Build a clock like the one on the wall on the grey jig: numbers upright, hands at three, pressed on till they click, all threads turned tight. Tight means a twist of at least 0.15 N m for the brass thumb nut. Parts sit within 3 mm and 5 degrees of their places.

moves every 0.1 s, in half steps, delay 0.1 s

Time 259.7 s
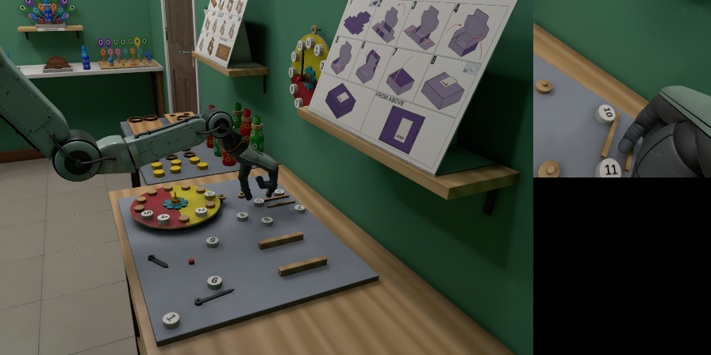C525 R497642522500600500595500531024t519526649i520586650m508552590r486549580e393592470

R500512500t500505500i500495500
Rt500504500i501495500
Rt500504500i501495500
Rt500504500i501494500
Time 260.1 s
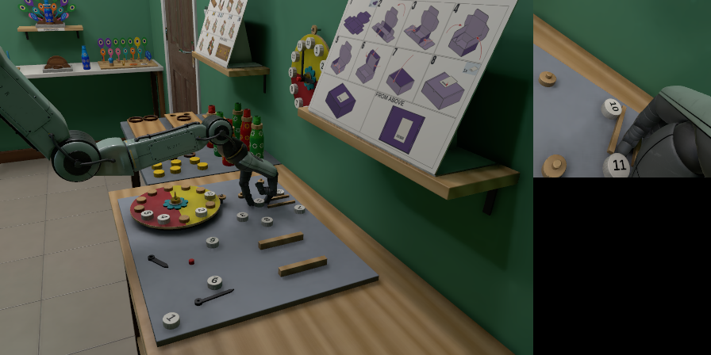C525 R497645522500600500595500531015t520532649i520581650m508552590r486549580e393592469

Rt500503499i500495499m500500499
Rt501508498i501491498m500500497r500500497
R500500500t501512497i501488496m500500496
R500492500t501513497m500500496r500500496
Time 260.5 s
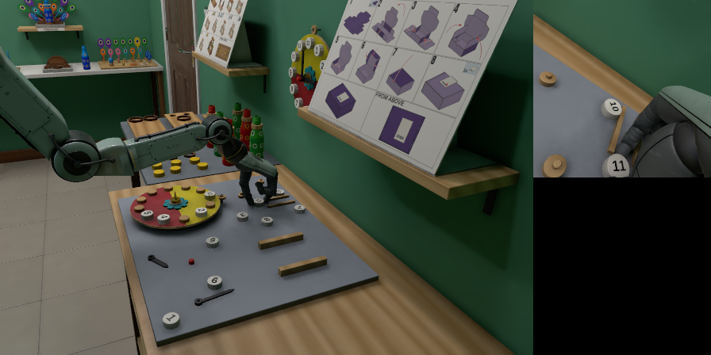C525 R497645522500600500595500531014t520533649i521578650m508552587r486549577e393592469

R500484500t501514497i502487497m500500496r500500497
R500474500i502488497m500500496r500500497
R497466500m500500496r500500497
R476460504500508500500m500500496r500501497
